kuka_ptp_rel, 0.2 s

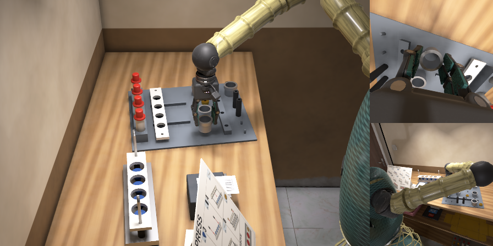R joints 120 48 55 115 -76 -71 119, 671 -215 82, 0 1 -100, 87 49 0, 49. Torso joints 588. Base. Camera 200 1129 1088, 30 -75 -59, -93 -37 -2

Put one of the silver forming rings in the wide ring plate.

PTP_REL {A1 1.98, A2 -1.74, A3 2.12, A4 -1.49, A5 3.30, A6 -2.91, A7 -0.05}
GRIP(39.7)
